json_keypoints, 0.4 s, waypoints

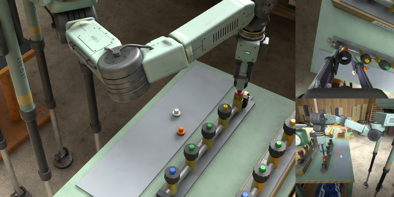R 671 155 134, -1 0 -100, 33 -94 0, 33. Camera 985 -719 916, -42 59 -69, 82 58 0
{"arm": {"points": [671.2, 155.6, 254.3, 661.7, 180.4, 134.3, 679.4, 130.4, 134.3]}}

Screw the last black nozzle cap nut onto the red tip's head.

{"arm": {"points": [671.7, 155.5, 248.9, 660.0, 175.4, 128.9, 683.4, 136.4, 128.8]}}
